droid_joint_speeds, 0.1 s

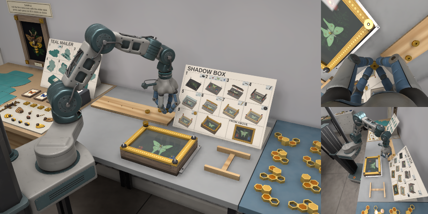R joints -40 60 32 88 -1 59 -36, 598 -34 114, 0 0 -100, 95 30 0, 18, tips 0 -18 156, 18 0 156, 0 19 157, -19 0 157. Torso joints 576. Base. Camera -344 -940 846, 62 62 -48, 69 -72 -4

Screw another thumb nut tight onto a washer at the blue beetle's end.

[0.46, -0.03, -0.08, 0.12, -0.01, -0.03, -2.23, 0.98, 0.000, 0.000, 0.000, 0.000, 0.000, 0.000, 0.000, 0.000, 0.000, 0.000, 0.000, 0.000, 0.000, 0.000, 0.000, 0.00]
